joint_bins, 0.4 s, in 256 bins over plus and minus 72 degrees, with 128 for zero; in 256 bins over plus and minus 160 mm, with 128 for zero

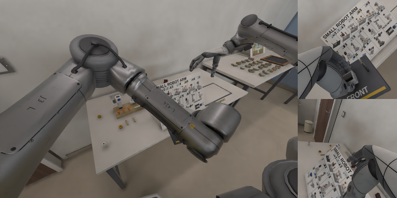R joints 67 84 -49 81 136 -78 -42, 620 -430 351, -10 25 -96, 49 85 18, 104, tips 9 -10 133, 25 112 135, 6 113 135, -11 113 131. L joints 111 1 -87 117 70 -97 145, 382 -236 215, 3 0 -100, -100 -8 -3, 22, tips 15 -32 134, 27 -69 135, 8 -70 136, -11 -46 60. Torso joints 670. Base. Camera 138 -23 637, 74 -15 -66, -20 -98 0

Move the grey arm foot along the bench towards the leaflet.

128 128 128 128 128 128 128 255 128 128 128 128 128 128 128 128 128 128 128 128 134 122 125 124 130 134 131 17 128 128 128 128 128 128 128 128 128 128 128 128 128 128 128 128
